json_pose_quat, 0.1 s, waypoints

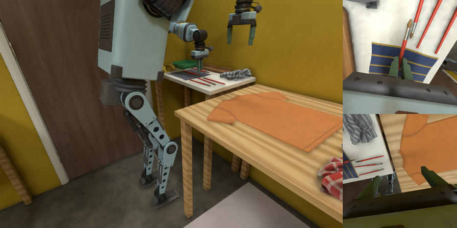R 376 -320 1038, 0 0 -100, 0 -100 0, 110. L 426 22 852, 0 0 -100, -100 2 0, 9. Base. Camera -375 -917 1127, 46 77 -44, 84 -53 -6
{"right": {"position": [0.376, -0.320, 1.038], "rotation": [0.001, -1.000, 0.000, -0.001], "gripper": 0.110}, "left": {"position": [0.426, 0.022, 0.852], "rotation": [0.002, 0.701, -0.713, 0.001], "gripper": 0.009}, "base": [0.000, 0.000, 0.000]}

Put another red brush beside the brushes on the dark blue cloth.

{"right": {"position": [0.376, -0.320, 1.039], "rotation": [0.000, -1.000, 0.000, 0.000]}, "left": {"position": [0.417, 0.080, 0.851], "rotation": [0.004, 0.702, -0.712, -0.002], "gripper": 0.007}}
